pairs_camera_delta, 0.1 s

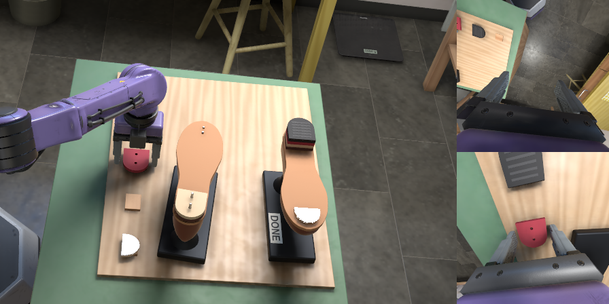R -194 11 1606, -15 66 74, 99 8 13, 67. L -137 -511 1647, -14 66 74, -16 -75 64, 94. Base. Camera 1250, 14 -66 -74

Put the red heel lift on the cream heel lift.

R: position x=+0 y=+0 z=+0 rotation rx=+0.0 ry=-0.1 rz=-0.2 | L: position x=+0 y=+0 z=+0 | base forward=+0 left=+0 turn_left=+0.0
